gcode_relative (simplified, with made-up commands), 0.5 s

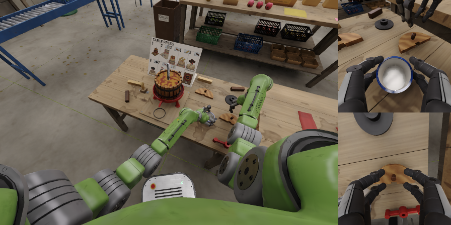R 491 -507 85, 0 0 -100, -63 -77 0, 41, tips 18 -28 147, 18 29 147, -18 29 147, -18 -29 147. L 495 -331 52, 27 -75 -60, -94 -34 0, 55, tips 18 40 146, 18 -32 146, -18 -43 147, -18 43 147. Base. Camera 103 -10 766, 53 -6 -84, -11 -99 0

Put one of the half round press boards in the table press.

T1 G91 G1 X0.0 Y0.0 Z0.0 A0.0 B0.0 C0.0 S41.1
T2 G91 G1 X-2.2 Y18.0 Z29.1 A-0.4 B0.1 C1.2 S48.2
